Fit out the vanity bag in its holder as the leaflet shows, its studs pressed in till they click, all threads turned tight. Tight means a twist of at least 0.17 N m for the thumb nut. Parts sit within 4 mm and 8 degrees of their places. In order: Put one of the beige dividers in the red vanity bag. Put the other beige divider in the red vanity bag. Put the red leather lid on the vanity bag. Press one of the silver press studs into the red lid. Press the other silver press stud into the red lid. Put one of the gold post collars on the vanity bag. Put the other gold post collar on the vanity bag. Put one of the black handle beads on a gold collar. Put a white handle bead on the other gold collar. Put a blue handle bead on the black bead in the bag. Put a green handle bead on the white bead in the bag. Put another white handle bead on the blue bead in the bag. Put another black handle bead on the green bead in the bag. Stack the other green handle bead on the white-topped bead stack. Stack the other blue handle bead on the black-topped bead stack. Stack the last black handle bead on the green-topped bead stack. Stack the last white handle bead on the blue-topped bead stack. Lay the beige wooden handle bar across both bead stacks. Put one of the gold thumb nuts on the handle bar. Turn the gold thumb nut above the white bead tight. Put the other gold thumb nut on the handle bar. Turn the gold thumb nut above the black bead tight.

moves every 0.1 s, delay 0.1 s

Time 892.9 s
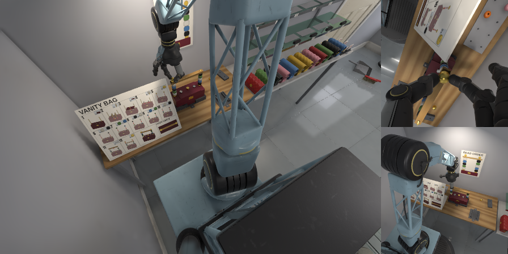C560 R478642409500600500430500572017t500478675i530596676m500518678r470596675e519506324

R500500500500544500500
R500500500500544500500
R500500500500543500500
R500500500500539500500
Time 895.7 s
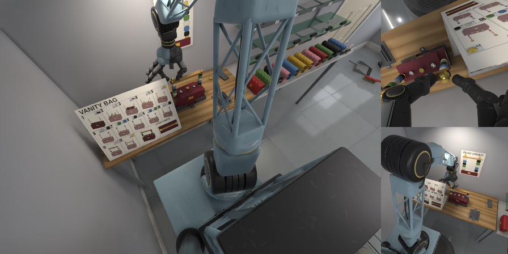C560 R478641409500600500401500489031t500472676i530624657m500526678r470624657e522506325

R500500500500502500500
R500500500500504500500t500505500m500495500
R500500500500505500500t500505500m500495500
R500500500500507500500t500501500m500495500
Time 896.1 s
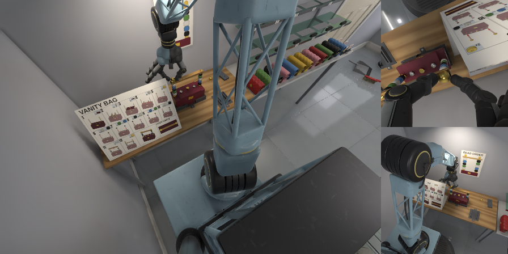C560 R478642409500600500400500493022t500476676i530624657m500521678r470623658e522506325

R500500500500512500500t500503499m500495498r500501499
R500500500500521500500t500511496i500495505m500483493r500498501
R501500500500529500500t500519492i500493506m500473487r500494505
R501500500500537500500t500521491i500493506m500470485r500492507
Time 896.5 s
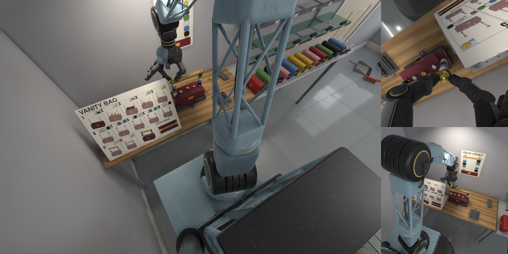C560 R478642409500600500401500511019t500477676i530624658m500519678r470622659e521506325

R501500500500542500500i500492506r500493505
R500500500499544500500i500492506m500470486r500494504
R500500500499544500500i500492506r500495503
R500500500500544500500i500492505r500493504
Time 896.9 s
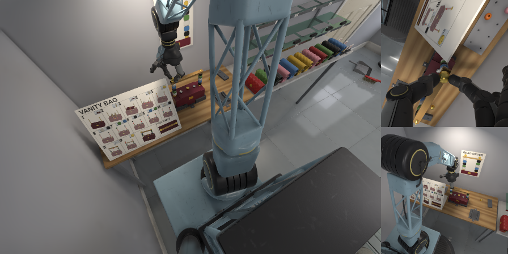C560 R478642409499600500429500570016t500479675i530613666m500518677r470611668e518506324

R500500500500543499500i500492505r500493504
R500500500500543499500i500493504r500492504
R500500500500543500500i500493504r500493504
R501500500500541500500i500494503r500493503
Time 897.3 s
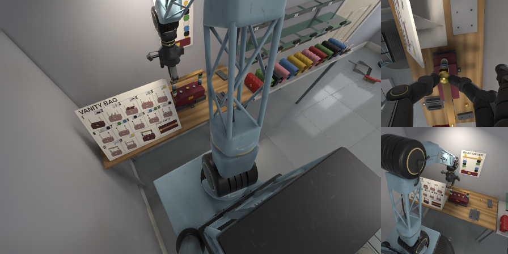C560 R478642409500600500484500599016t500479675i530604672m500518677r470602673e516506323

R500500500500527500500i500495502r500494503
R500500500500511500500
Ri500496502r500497501
hold
